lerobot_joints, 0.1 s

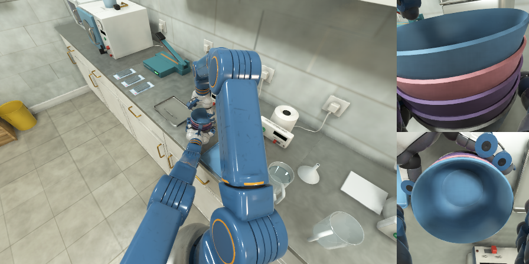R joints 24 40 -14 75 -10 55 -29, 483 -490 139, 0 0 -100, 100 0 0, 115, tips 0 -71 116, 15 70 117, -15 71 117. L joints -60 108 -23 48 7 -40 92, 470 -474 61, 57 -82 -12, -82 -55 -12, 104, tips 0 62 116, 15 -67 118, -18 -61 118. Torso joints 228. Camera 38 -53 719, 48 -44 -76, -68 -73 0
{"right_j1.pos": 23.7, "right_j2.pos": 40.2, "right_j3.pos": -13.9, "right_j4.pos": 74.6, "right_j5.pos": -9.6, "right_j6.pos": 55.3, "right_j7.pos": -28.6, "right_grip.pos": 100, "right_thumb_x.pos": 0.0, "right_thumb_y.pos": -71.4, "right_thumb_z.pos": 115.8, "right_index_x.pos": 14.9, "right_index_y.pos": 70.4, "right_index_z.pos": 117.2, "right_middle_x.pos": -14.9, "right_middle_y.pos": 70.8, "right_middle_z.pos": 117.4, "left_j1.pos": -60.0, "left_j2.pos": 107.6, "left_j3.pos": -22.9, "left_j4.pos": 48.0, "left_j5.pos": 7.0, "left_j6.pos": -40.2, "left_j7.pos": 91.6, "left_grip.pos": 91, "left_thumb_x.pos": 0.0, "left_thumb_y.pos": 62.1, "left_thumb_z.pos": 116.0, "left_index_x.pos": 14.7, "left_index_y.pos": -67.4, "left_index_z.pos": 118.3, "left_middle_x.pos": -17.6, "left_middle_y.pos": -61.2, "left_middle_z.pos": 117.6, "t1.pos": 228.2}

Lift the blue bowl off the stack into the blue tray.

{"right_j1.pos": 23.7, "right_j2.pos": 40.2, "right_j3.pos": -13.9, "right_j4.pos": 74.5, "right_j5.pos": -9.6, "right_j6.pos": 55.3, "right_j7.pos": -28.6, "right_grip.pos": 100, "right_thumb_x.pos": 0.0, "right_thumb_y.pos": -71.5, "right_thumb_z.pos": 115.8, "right_index_x.pos": 14.8, "right_index_y.pos": 70.6, "right_index_z.pos": 117.1, "right_middle_x.pos": -14.9, "right_middle_y.pos": 70.2, "right_middle_z.pos": 116.9, "left_j1.pos": -60.0, "left_j2.pos": 107.7, "left_j3.pos": -22.8, "left_j4.pos": 47.3, "left_j5.pos": 7.2, "left_j6.pos": -39.8, "left_j7.pos": 91.4, "left_grip.pos": 98, "left_thumb_x.pos": 0.0, "left_thumb_y.pos": 69.1, "left_thumb_z.pos": 116.0, "left_index_x.pos": 14.7, "left_index_y.pos": -68.4, "left_index_z.pos": 118.3, "left_middle_x.pos": -16.7, "left_middle_y.pos": -70.2, "left_middle_z.pos": 117.6, "t1.pos": 228.3}
